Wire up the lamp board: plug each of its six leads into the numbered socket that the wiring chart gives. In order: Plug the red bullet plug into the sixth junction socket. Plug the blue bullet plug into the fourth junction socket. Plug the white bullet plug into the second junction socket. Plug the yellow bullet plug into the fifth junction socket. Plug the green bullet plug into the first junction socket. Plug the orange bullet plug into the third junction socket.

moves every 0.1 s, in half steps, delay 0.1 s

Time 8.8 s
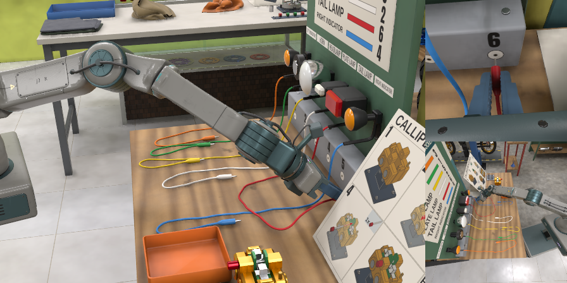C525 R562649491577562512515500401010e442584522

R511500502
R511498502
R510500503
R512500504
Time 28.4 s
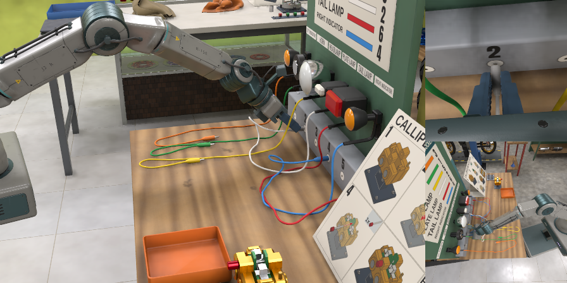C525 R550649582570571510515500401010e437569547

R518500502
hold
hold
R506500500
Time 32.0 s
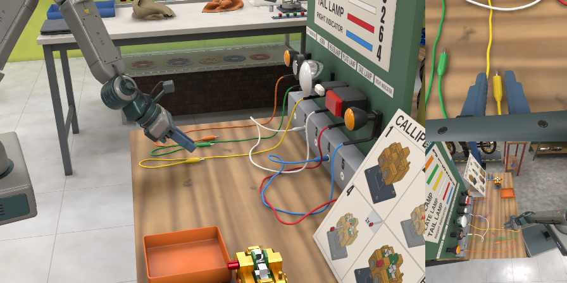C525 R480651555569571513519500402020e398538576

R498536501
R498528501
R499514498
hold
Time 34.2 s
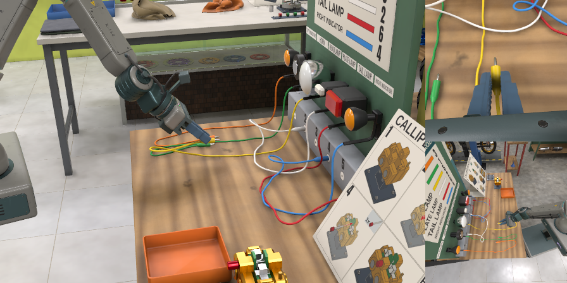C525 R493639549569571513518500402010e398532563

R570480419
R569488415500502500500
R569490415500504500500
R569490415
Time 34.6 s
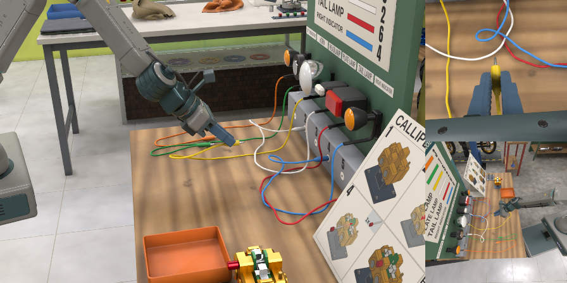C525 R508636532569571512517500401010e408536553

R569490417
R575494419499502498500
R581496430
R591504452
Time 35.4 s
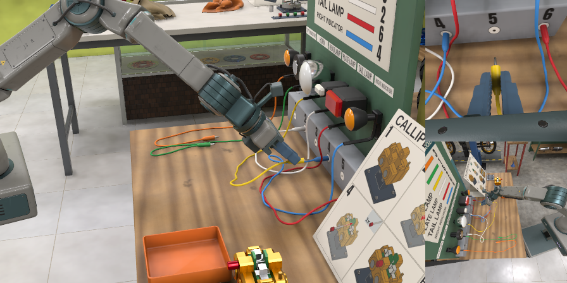C525 R544638512570571511514501401010e432560544

R563538515
R543540512
R529540509
R517532505
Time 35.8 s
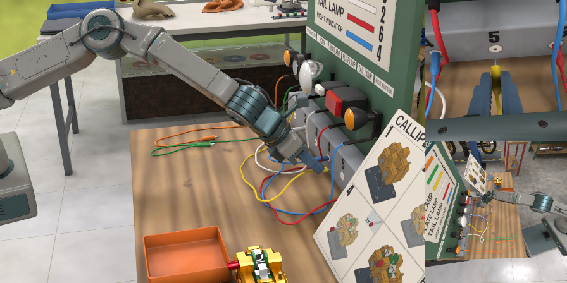C525 R554646514570571510514500401010e439573542

R510522503
hold
hold
R500500500
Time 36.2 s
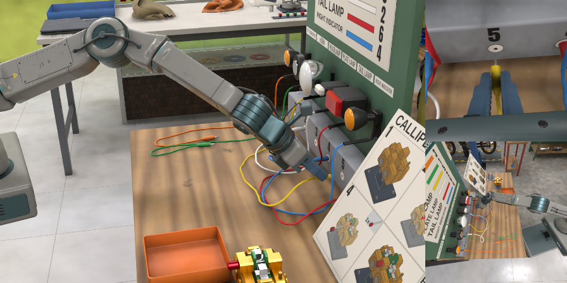C525 R555649514570570511514500401010e440575542

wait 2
R504500500
R509502501
R511504500498500501500
R510502498
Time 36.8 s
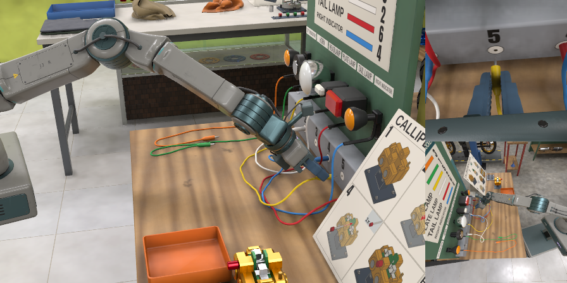C525 R557649514570570510514500401010e440577541

R511500500
R511500500
R511500502
R510500503
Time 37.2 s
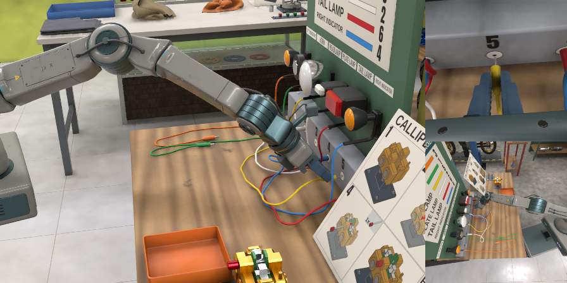C525 R559649514570571510514500401010e441580541

R514500503
R518500504
R521500505
R526500507
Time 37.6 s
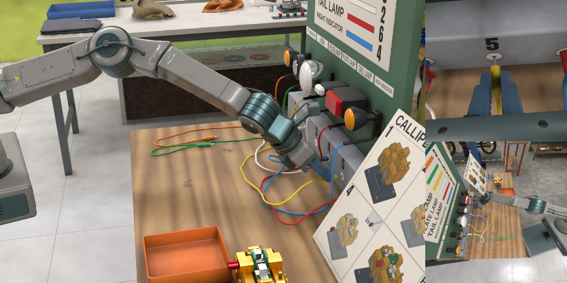C525 R559649513569572510514500401010e442581541

R529500509
R529500510
R529500510
R529502509
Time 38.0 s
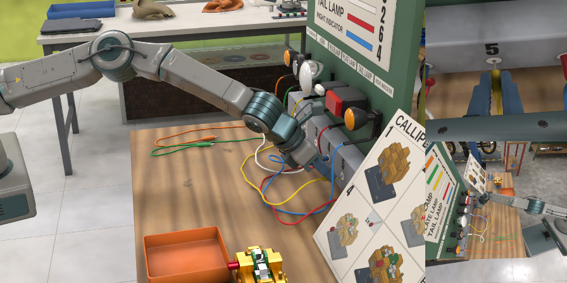C525 R561649514568572510514500401011e443584540

R524502508
hold
hold
R501498504
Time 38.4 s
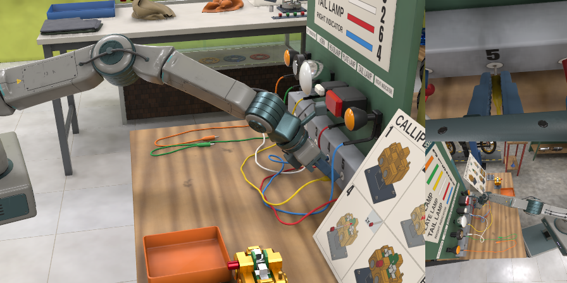C525 R562649514569572510514500401010e443585540

R485500499
R469506497
R462514489
R469522492
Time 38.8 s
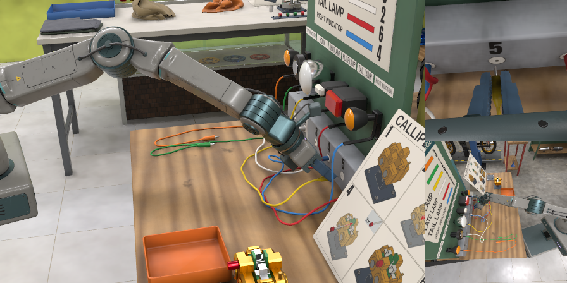C525 R558650514570570510514500401010e441578541

R482528496
R489528500
R496522500
R497512499
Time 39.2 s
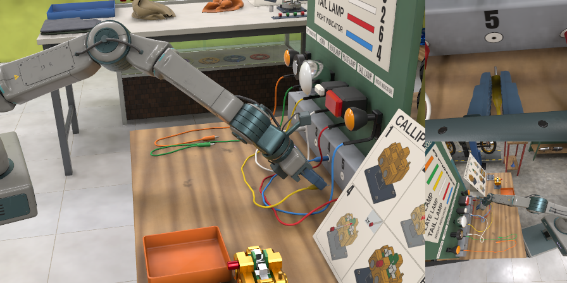C525 R555655513570571510514500401010e441578541

R499504498500500500513
hold
hold
hold
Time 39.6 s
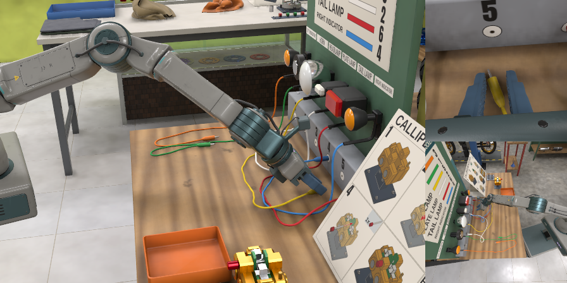C525 R554656513570571510514500401023e441578541

R498500501
R493500498
R489500498
R488500496
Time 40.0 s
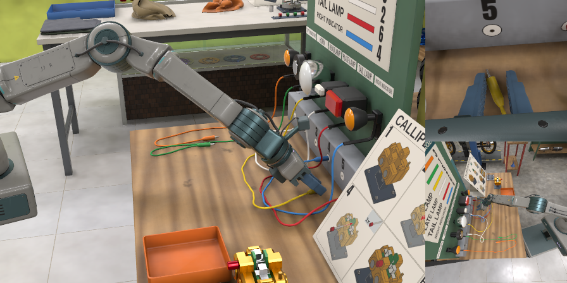C525 R553657513570571510514500401023e440577541

R488502496
R491502499
hold
hold
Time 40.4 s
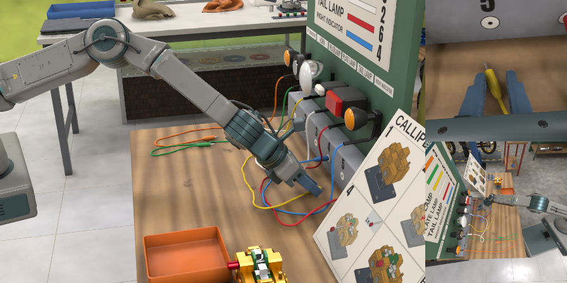C525 R551657512570571510514500401023e440575541

hold
R497500499500500500496
R496500500500502500492
hold
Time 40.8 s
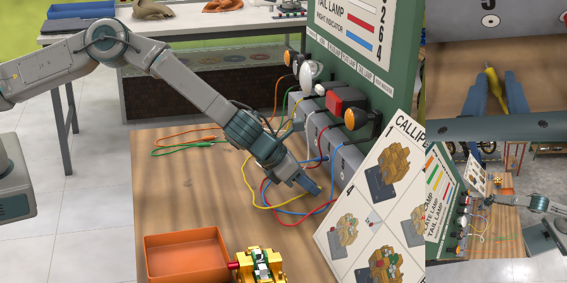C525 R551657512570571510514500401015e440575541

hold
hold
R500500500500500500484
hold
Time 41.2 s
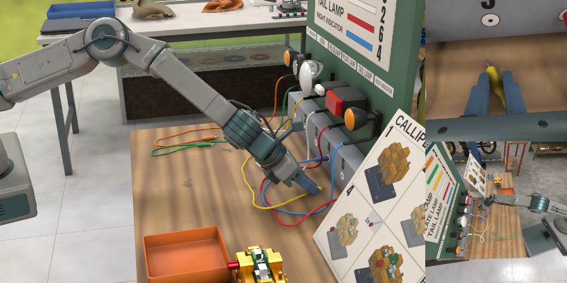C525 R551657512570571509513500401010e439575541

hold
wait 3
R503480501500498504500
R507464502498496507500
R517458505499496509500
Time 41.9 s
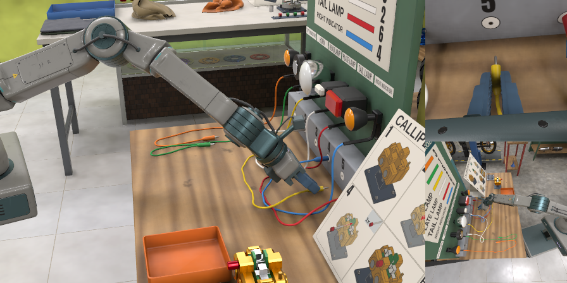C525 R552653513568572510515500401010e439574542

R524470506498496507500
R524484506500498504500
R518492504
R511498502
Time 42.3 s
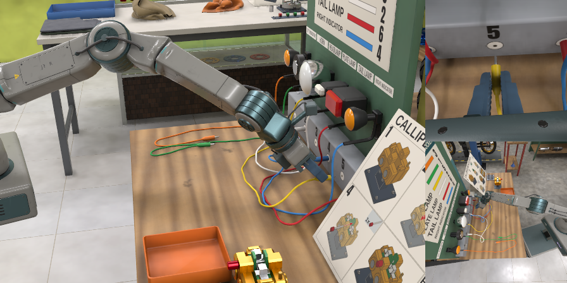C525 R556649513565575511516500401010e441579541

hold
hold
hold
R502500499
R506500500
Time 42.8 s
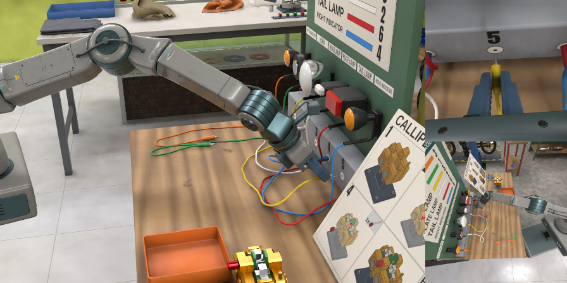C525 R557649514566575511516500401010e441579541

R509500501500498500500
R509500501
R509500501
R511498500
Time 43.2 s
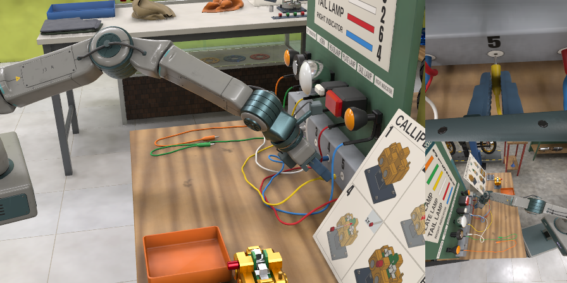C525 R558649514566575512517500402010e442582540

R509498501
R504500500
R503500501
hold
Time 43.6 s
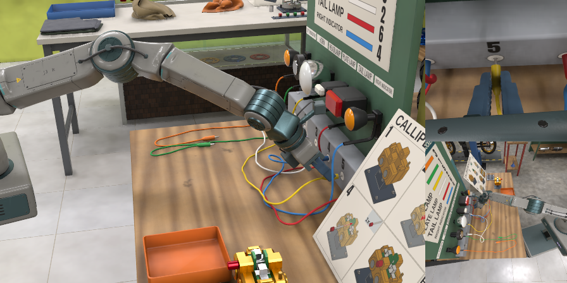C525 R560649514565575512517500402010e442583539

hold
R504500500
R509500501
R511500502
R514500503
R514500503
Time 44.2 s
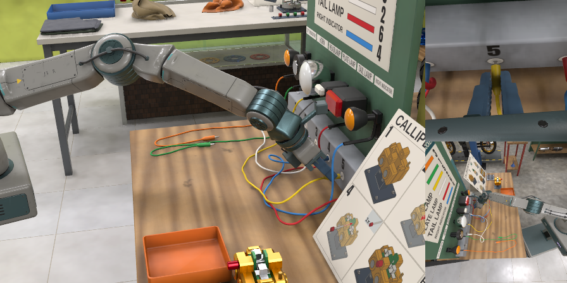C525 R561649514565575512517500402010e443585539

R517500505
R519500506
R521502505
R520502508
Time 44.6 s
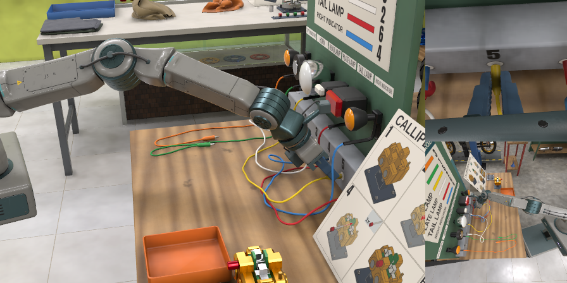C525 R562649514565576511517500401010e444588537

hold
hold
R506498504
R498498501
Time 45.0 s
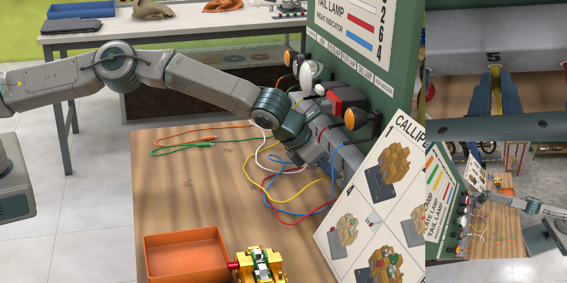C525 R562649514565576511517500401010e444588538

R496498501
hold
R496498501
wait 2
R498498501500500500515
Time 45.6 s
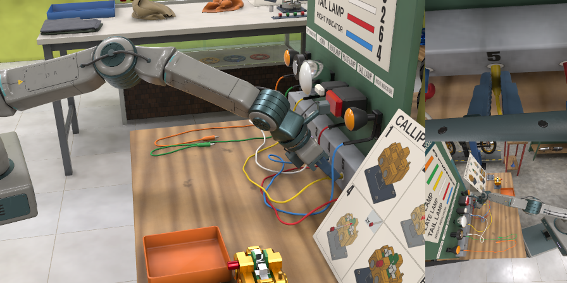C525 R562649514566574511517500401010e443586538

R496496501
R482484498
R461470493
R438452489
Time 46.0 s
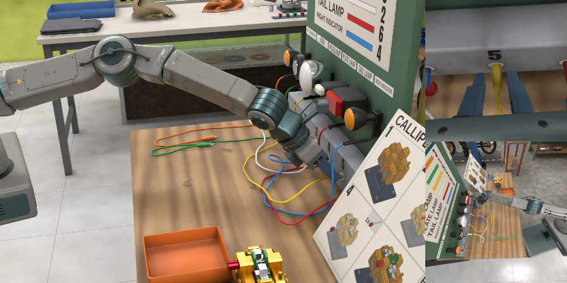C525 R560647514566574511517500401025e441580540

R419444489
R409446502
R406454516
R411474541502502499500
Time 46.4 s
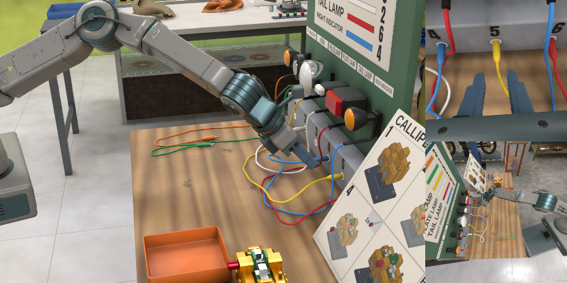C525 R543637513566574511517500401025e430558546

R418494562502502499503
R424510577501502497500
R431516583499502498505
R433518584499502498500
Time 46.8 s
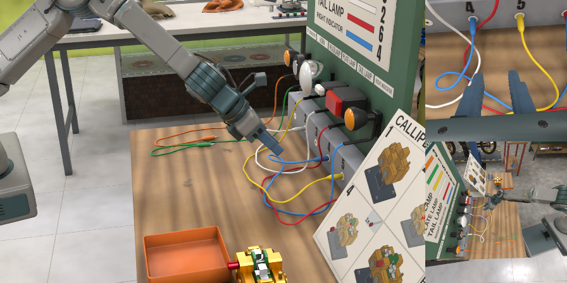C525 R526636527568573511516500401033e418545553

R434520586502502499505
R433520584502502499500e455474546
R434518586501502497505
R434518588
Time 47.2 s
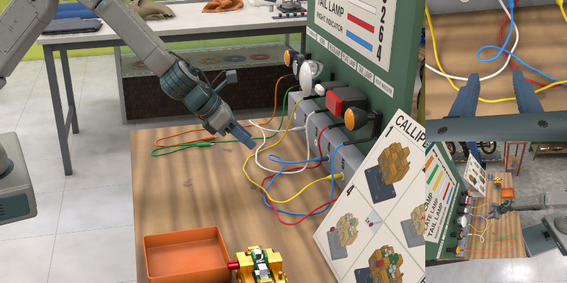C525 R513640544568572510514500401043e409539562

R434518586501502497500
R434518586501502497500
R434518588499502498500
R437516583499502498500
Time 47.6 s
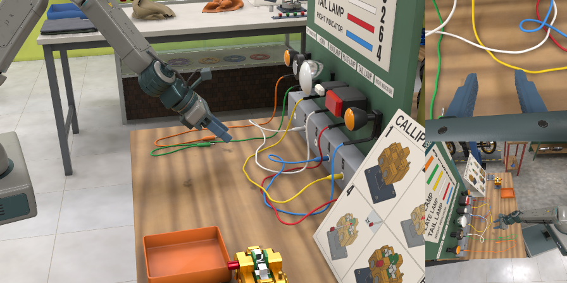C525 R499644562570571509513500401043e398539578

R441516577501502497503
R454512562501502497500
R468508542
R484504521
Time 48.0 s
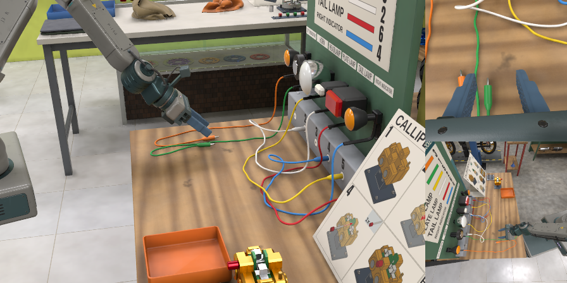C525 R488647577571570508512500401046e388541590

hold
hold
hold
R499516498500502500476
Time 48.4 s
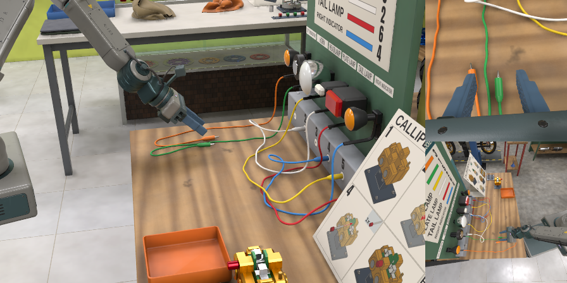C525 R486647578571570508511500401046e387541590

R499530496500502500473
R499542496500502500500
R499542496
R499536498
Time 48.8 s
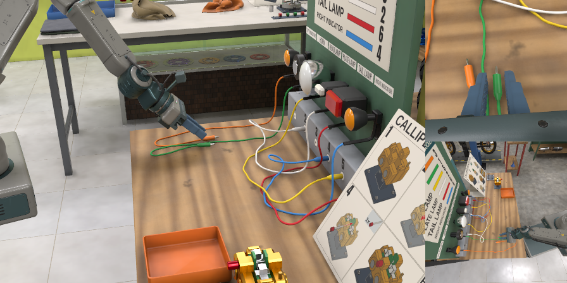C525 R486653577571570507510500400019e390548596

R500528500
R500514500
hold
R500506500500500500496
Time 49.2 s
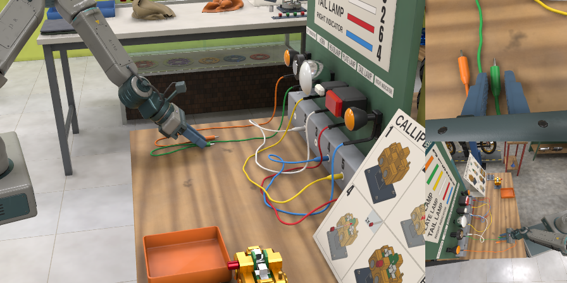C525 R486658577571570507510501400019e391551598

hold
R499504498498502501500
hold
R499504498498500501484
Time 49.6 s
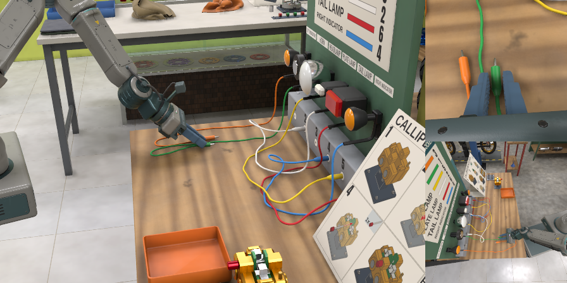C525 R486658577572569507509501400015e391551599

hold
hold
hold
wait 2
R511484500
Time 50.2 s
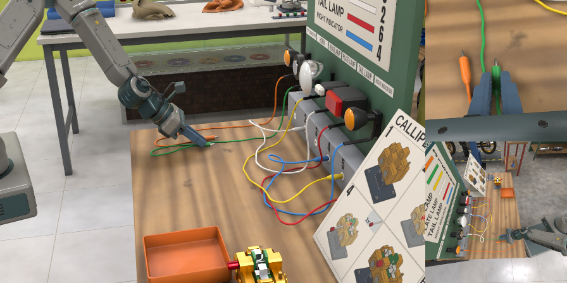C525 R486658578572569507510501400010e391551599

R525462504
R546438515
R559428527
R572432544500498494500
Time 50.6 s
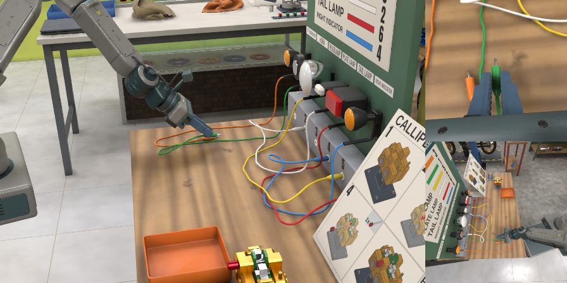C525 R494647581571570507510500400010e392544590

R577444557500494489500
R581462570501492487500
R588476570501492487500
R595490561503494490500
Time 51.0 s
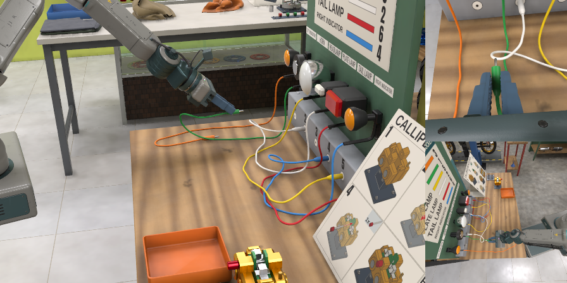C525 R511638593576564510514500401010e397546589

R601498548
R602504528501500497500
R600512516499500498500
R585524511
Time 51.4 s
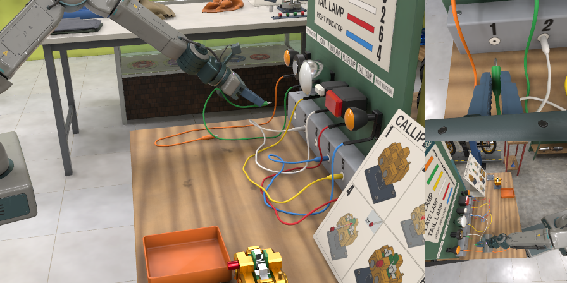C525 R532639601578562511515499401010e414555581

R569532507
R547540506
R530542506
R517536505
